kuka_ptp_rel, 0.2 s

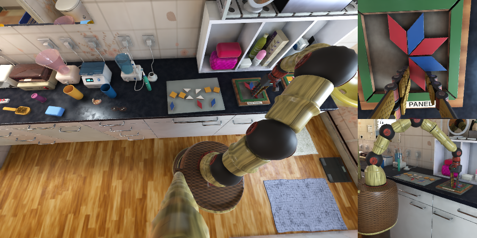R joints 32 27 29 75 1 48 -41, 588 -340 40, 0 1 -100, 16 -99 -1, 31. Torso joints 247. Camera 34 192 813, 36 3 -93, 9 -100 0

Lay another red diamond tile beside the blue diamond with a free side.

PTP_REL {A1 -0.08, A2 -0.05, A3 0.07, A4 0.07, A5 -0.27, A6 -0.21, A7 0.26}
GRIP(45.7)
